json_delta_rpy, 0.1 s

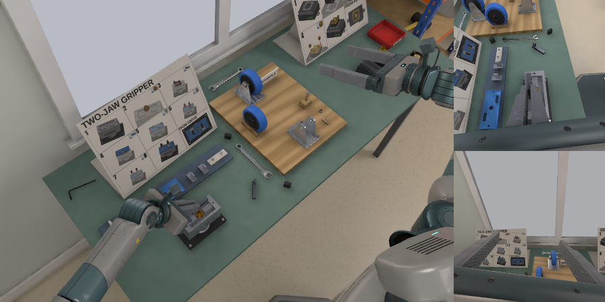R 500 -341 515, 94 17 -30, 10 -97 -24, 128. L 564 73 146, 5 -63 -78, -100 -8 1, 7. Base. Camera 173 350 1212, 37 -38 -85, -66 -75 4

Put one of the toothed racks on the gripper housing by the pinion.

{"right": {"position": {"x": 0.2, "y": 0.4, "z": 0.0}}, "left": {"position": {"x": -0.6, "y": 1.0, "z": -0.9}, "grip": 0.00}}
